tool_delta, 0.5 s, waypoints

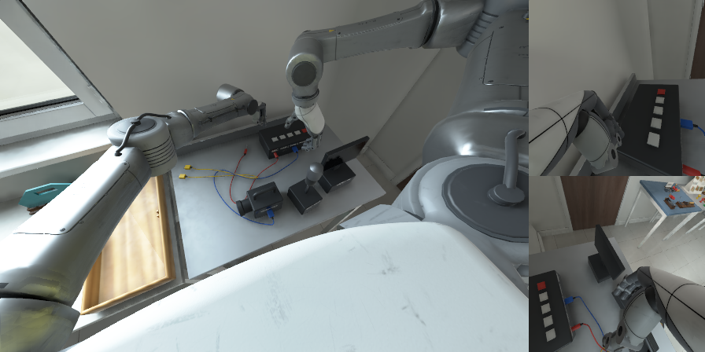R 113 422 431, -32 89 33, 76 45 -47, 71, tips 12 8 134, 25 94 135, 6 95 135, -12 95 131. L -4 563 626, 26 96 -9, -41 3 -91, 0, tips 23 -48 87, 19 -52 135, 7 -47 80, -11 -43 72. Base. Head -23 58. Camera 696, 0 85 53, 100 0 0

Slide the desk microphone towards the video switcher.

R470531428474510567499t500500500i500500500m500500500 L500500500t500499501i499499500m500500500r500500501 B500500500
